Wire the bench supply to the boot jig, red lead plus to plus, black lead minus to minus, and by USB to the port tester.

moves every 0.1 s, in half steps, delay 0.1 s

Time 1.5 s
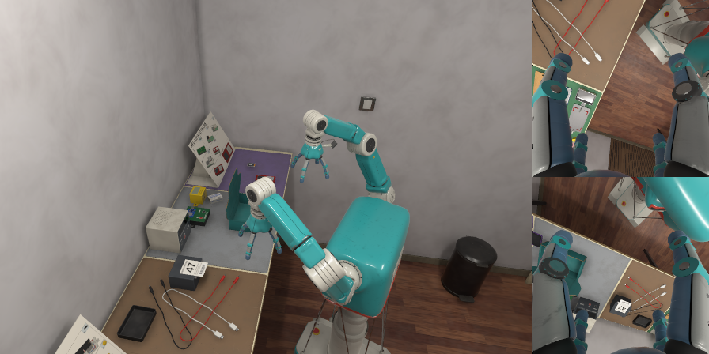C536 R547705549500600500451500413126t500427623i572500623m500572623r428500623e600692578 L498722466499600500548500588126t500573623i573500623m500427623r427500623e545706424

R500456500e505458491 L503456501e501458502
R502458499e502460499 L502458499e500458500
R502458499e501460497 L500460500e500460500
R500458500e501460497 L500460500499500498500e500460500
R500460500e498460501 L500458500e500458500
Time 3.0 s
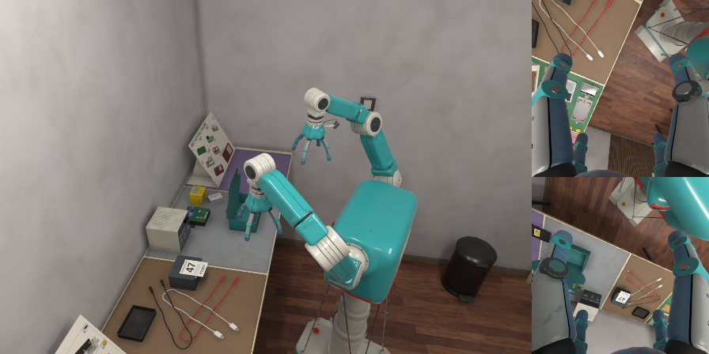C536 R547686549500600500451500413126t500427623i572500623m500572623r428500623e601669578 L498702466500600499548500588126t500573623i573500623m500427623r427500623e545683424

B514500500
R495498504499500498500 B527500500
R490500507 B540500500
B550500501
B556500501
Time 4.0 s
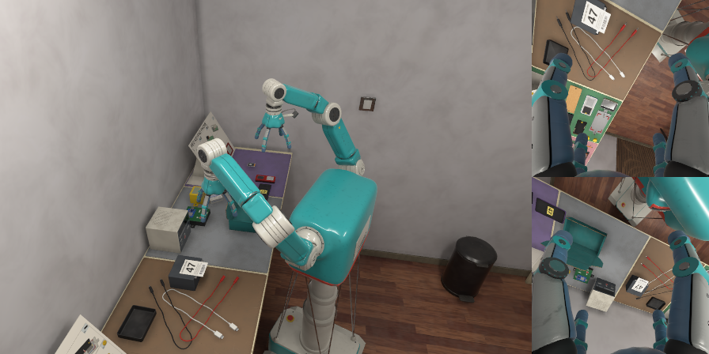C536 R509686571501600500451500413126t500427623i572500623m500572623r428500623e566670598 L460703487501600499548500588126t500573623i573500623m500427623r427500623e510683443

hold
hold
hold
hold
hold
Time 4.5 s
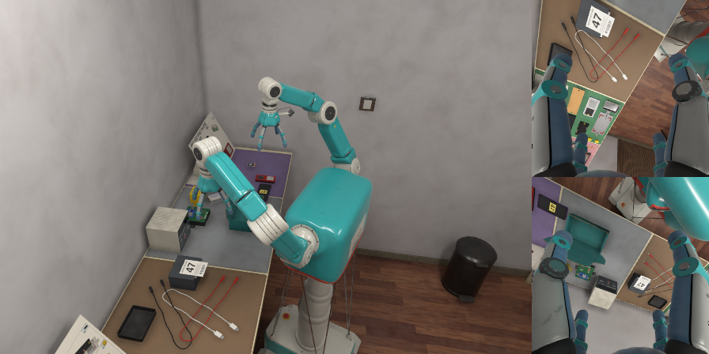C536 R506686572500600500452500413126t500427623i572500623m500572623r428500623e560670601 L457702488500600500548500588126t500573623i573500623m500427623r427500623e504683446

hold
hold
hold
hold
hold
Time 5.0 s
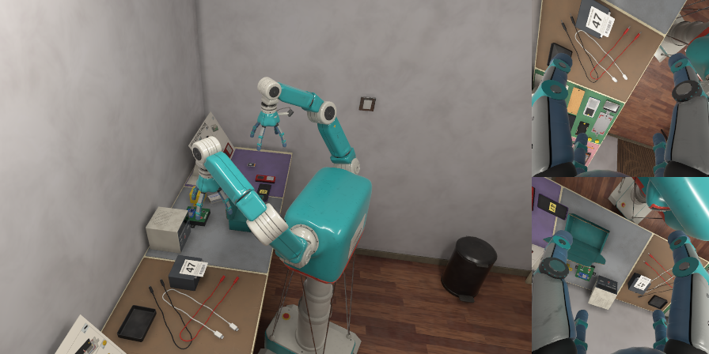C536 R506686572500600500452500413126t500427623i572500623m500572623r428500623e560670601 L457702488500600499548500588126t500573623i573500623m500427623r427500623e504683446

hold
R501500502500502500500
R495508509501508497500
R488520517503514496500
R483532524504520494500e483508524
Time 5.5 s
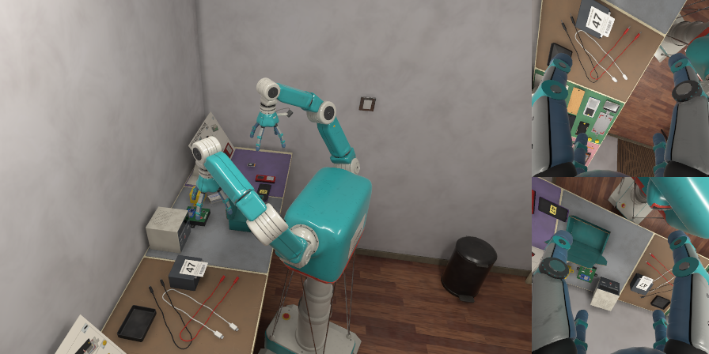C536 R505687573501600500448501415126t500427623i572500623m500572623r428500623e559670601 L457702488500600499548500588126t500573623i573500623m500427623r427500623e504683446

R478542533505526493500e476514534
R475554541509532491500e472516540
R476564547511536490500e472520544
R476574551512540492500e470524552
R477582553514544493500e468530558
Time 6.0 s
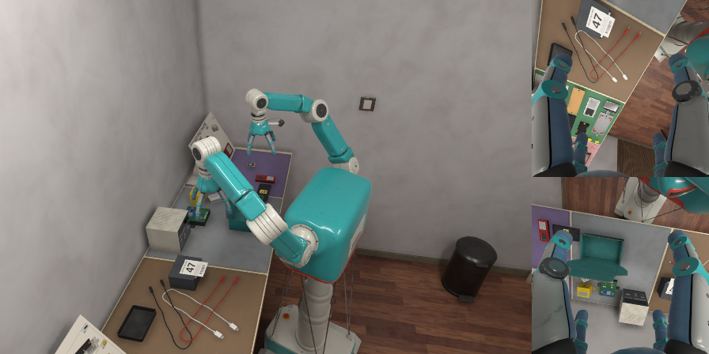C536 R499702584510599506427512433126t500427623i572500623m500572623r428500623e554673611 L457702488500600499548500588126t500573623i573500623m500427623r427500623e504683446

R480590556517546494500e468536562
R483596557517546499500e469542566
R487602557518546500500e471548569
R495604554518546505500e474552570
R499606549518546509500e477560573
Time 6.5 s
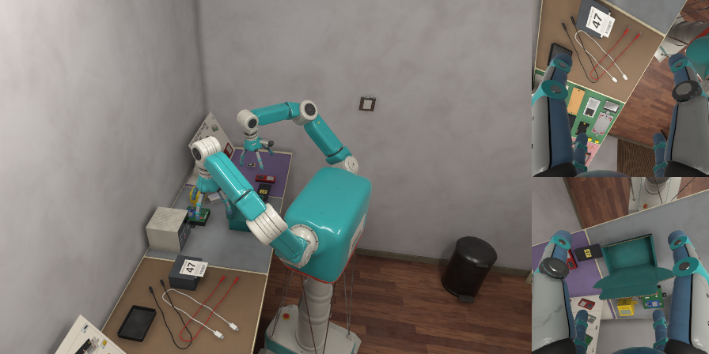C536 R494729600518597516406522473126t500427623i572500623m500572623r428500623e545684628 L457702488500600499548500588126t500573623i573500623m500427623r427500623e504683446

R504606545517546512500e482566573
R508602540514544515500e487568570
R514598533509544520500e493570570
R517594527505544524500e500572569
R521588521501544526500e503574563
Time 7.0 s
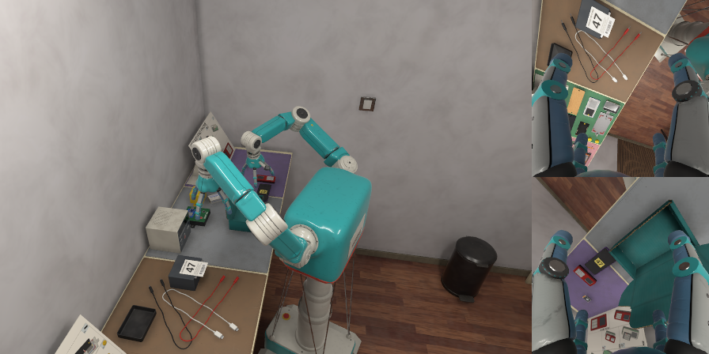C536 R495758611512597522402508516126t500427623i572500623m500572623r428500623e541701647 L457702488500600499548500588126t500573623i573500623m500427623r427500623e504683446

R522578514500542527500e510572557
R524572508495540527500e514570553
R526562503491540527500e519566549
R526554499488538526500e524560546
R526544494487534524500e523558538
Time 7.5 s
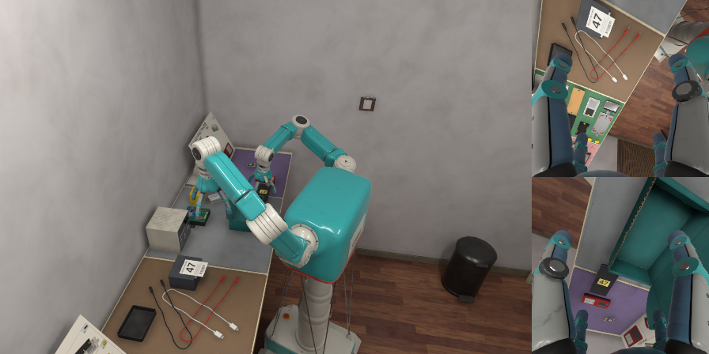C536 R501778614495598517415486552126t500427623i572500623m500572623r428500623e544720662 L457702488500600499548500588126t500573623i573500623m500427623r427500623e504683446

R525536492486532522500e523556534
R523530493485530520500e525546530
R521524492484526517500e525536524
R519516493486522513500e519534517
R516512492489518510500e517528516
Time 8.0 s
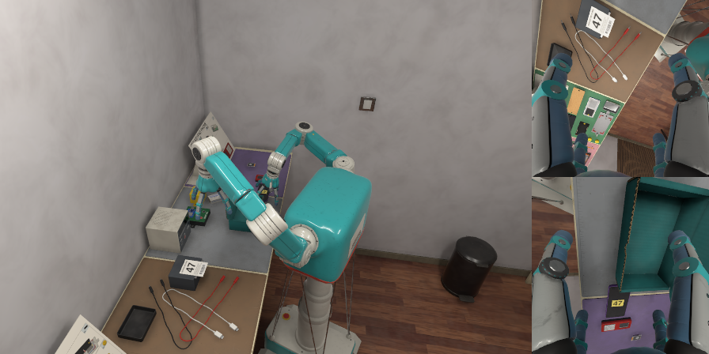C536 R506787612479598508436481574126t500427623i572500623m500572623r428500623e550734671 L457702488500600499548500588126t500573623i573500623m500427623r427500623e504683446

R513508494491512509500e514518511
R509504496494508505500e511510508
R505500497e504508505
hold
hold
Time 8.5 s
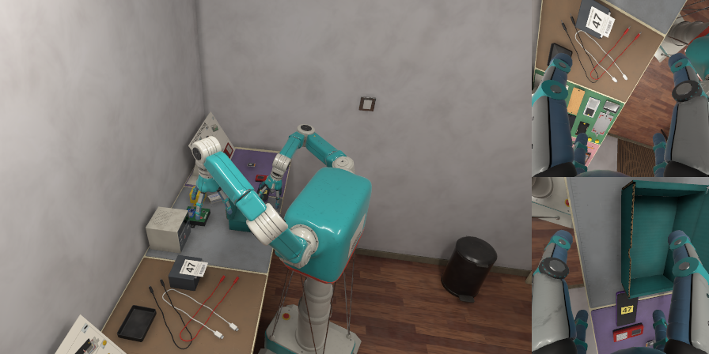C536 R509789611475597504444482581126t500427623i572500623m500572623r428500623e554738673 L457702488500600499548500588126t500573623i573500623m500427623r427500623e504684447

hold
hold
hold
R502496499
R502494499
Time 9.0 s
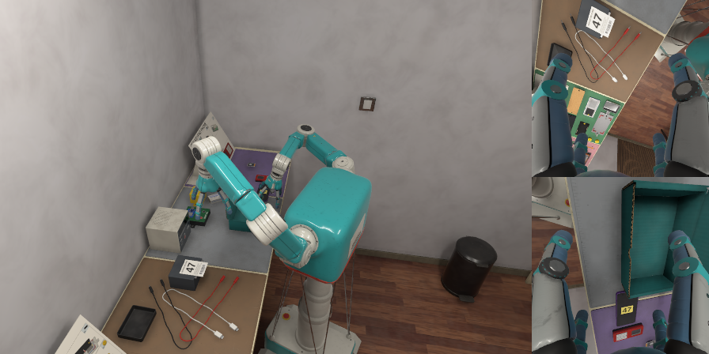C536 R509789611475597504444482581126t500427623i572500623m500572623r428500623e554738673 L457702488500600499548500588126t500573623i573500623m500427623r427500623e504683447

hold
hold
hold
R497504499t500505500i495500500m500495500r505500500
R496508500
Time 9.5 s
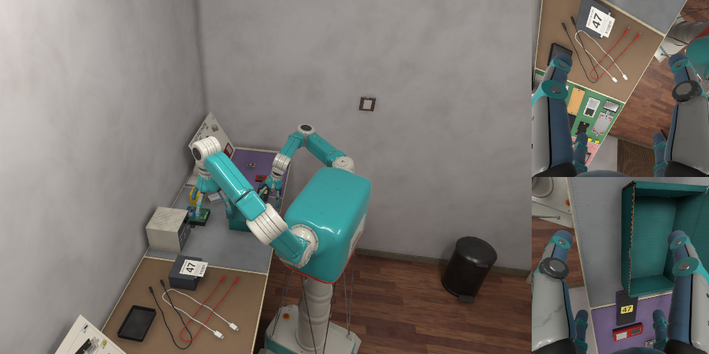C536 R509789611475597504444482581126t500428623i572500623m500572623r428500623e553738673 L457702488500600499548500588126t500573623i573500623m500427623r427500623e504683446

R496514500
R494518501t500503500i496500500m500496500r504500500
R491522500t500503500i496500500m500496500r504500500
R489524501t500503500i496500500m500496500r504500500
R489524501501500502500t500503500i496500500m500496500r504500500
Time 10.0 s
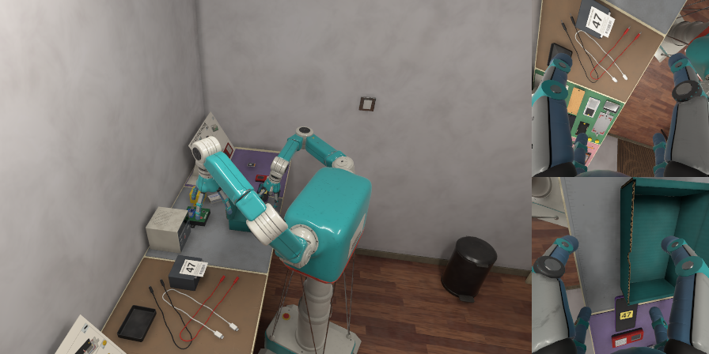C536 R506795611475597504444482581115t500435623i564500624m500564624r436500624e552742673 L457702488500600499548500588126t500573623i573500623m500427623r427500623e504683446

R490524503t500503500i496500500m500496500r504500500
R490524503t500503500i496500500m500496500r504500500
R489522501t500503500i496500500m500496500r504500500
R491522500t500503500i496500500m500496500r504500500
R491524500t500503500i496500500m500496500r504500500
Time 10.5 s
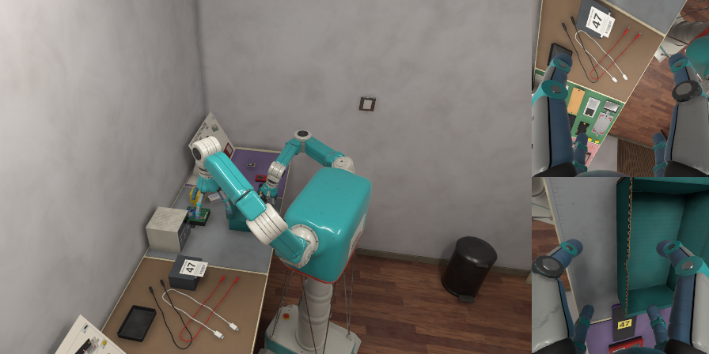C536 R503801611474597504444482581106t500439624i559500624m500559624r441500624e551746672 L457702488500600499548500588126t500573623i573500623m500427623r427500623e504683447

R489524501t500503500i496500500m500496500r504500500
R489524501t500503500i496500500m500496500r504500500
R492524502t500503500i496500500m500496500r504500500
R490524503t500504500i496500500m500496500r504500500
R490522503t500504500i496500500m500496500r504500500
